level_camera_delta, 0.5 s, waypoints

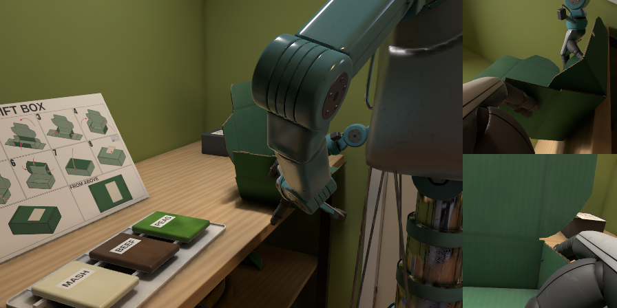R 173 356 1234, -61 76 -21, -59 -26 76, 96, tips 23 -13 121, 21 97 126, 4 106 125. L 99 321 894, -32 74 59, -10 59 -80, 96, tips 15 12 123, 21 -104 125, 4 -107 125. Base. Camera 1181, 0 24 97, 100 0 0

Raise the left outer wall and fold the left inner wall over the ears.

R500511498503499500489t489506501i500496501m500500500 L519503506517470472500t500501500i500498499m501499500 B500500500
